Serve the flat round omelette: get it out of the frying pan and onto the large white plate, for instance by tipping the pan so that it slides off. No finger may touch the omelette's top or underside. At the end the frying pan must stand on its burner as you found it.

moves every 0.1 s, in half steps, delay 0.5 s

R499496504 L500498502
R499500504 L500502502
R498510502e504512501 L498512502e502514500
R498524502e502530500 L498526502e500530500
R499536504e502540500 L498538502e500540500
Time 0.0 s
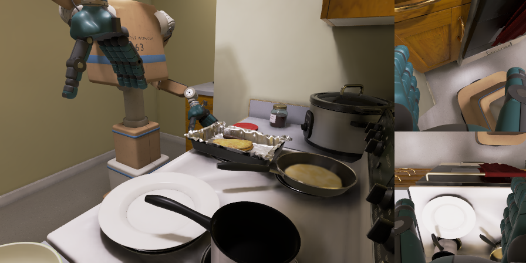C519 R435522407500600500555500584157t500404681i543593684m514593684r486593684l457593684e375406434 L507616561531573439416490446157t500597680i543407683m514407683r486407683l457407683e416542637

R499544504e508540499 L500546502e502544498
R499546504e512540498 L501548504e504544497
R499542504e506540499 L501542504e502542500
R499536504e502540500 L498536502e500540500
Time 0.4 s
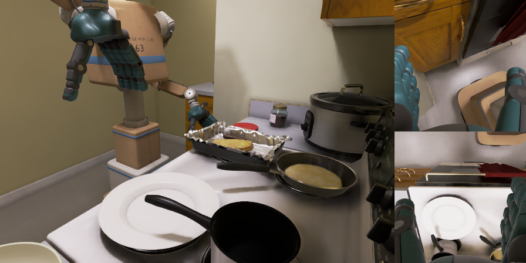C519 R435525407499600500555500584157t500404681i543593684m514593684r486593684l457593684e376407434 L507618561531573439416490446157t500597680i543407683m514407683r486407683l457407683e416543637

R498534502e500540500 L498536502e500540500
R498536502e502540500 L498538502e502540500
R498538502e504540499 L500540502e502542500
R499536504e502542498 L500538502e502542500
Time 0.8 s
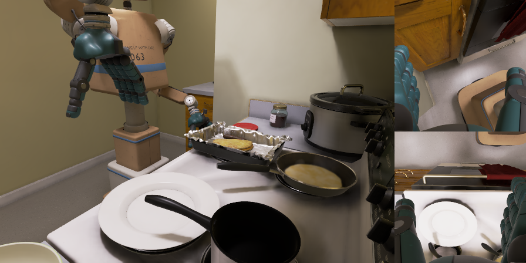C519 R435535407499600500555500584157t500404681i543593684m514593684r486593684l457593684e376416434 L507629561531573439416490446157t500597680i543407683m514407683r486407683l457407683e416552637

R499534504e498542498 L500536502e502540500
R499534504e500540498 L498536502e502540500
R498534502e500540498 L498536502e502540500
R498530502e496542499 L500532502e502538502
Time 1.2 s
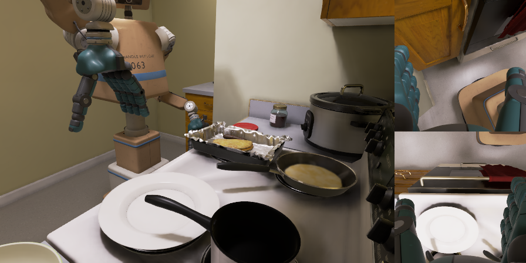C519 R435544407500600500555500584157t500404681i543593684m514593684r486593684l457593684e376425434 L507638561531573439416490446157t500597680i543407683m514407683r486407683l457407683e416561637

R498522502e490540499 L500522502e501534504
R499508504e494522499 L500510502e501520504
hold
hold
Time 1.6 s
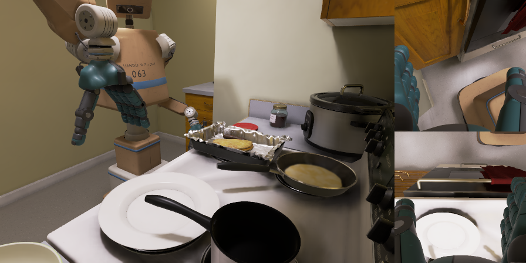C519 R435553407499600501555500584157t500404681i543593684m514593684r486593684l457593684e375435433 L507646561531573439416490446157t500597680i543407683m514407683r486407683l457407683e416570637

hold
hold
hold
R500496502
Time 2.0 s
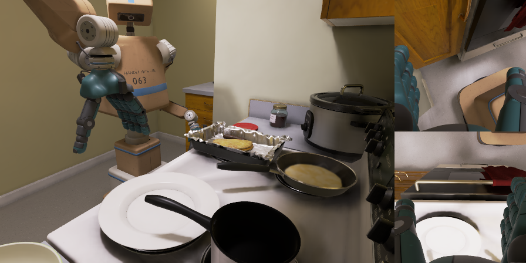C519 R435557407500600500555500584157t500404681i543593684m514593684r486593684l457593684e373443432 L507651561531573439416490446157t500597680i543407683m514407683r486407683l457407683e416576638

R502496500499500496500
R507494495501498492500
R511492490502498488500
R516490486502498484500
R520490483501498482500
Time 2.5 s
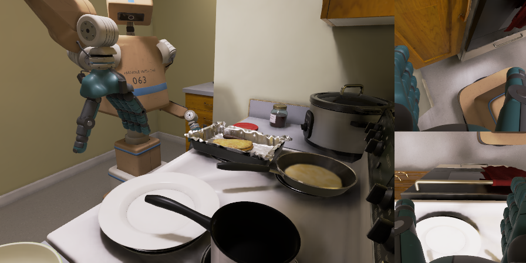C519 R435557407500600500555500584157t500404681i543593684m514593684r486593684l457593684e373443433 L507651561531573439416490446157t500597680i543407683m514407683r486407683l457407683e417576638

R524490481503496477500
R529488478502496473500
R529490476502496471500
R531490473502496471500
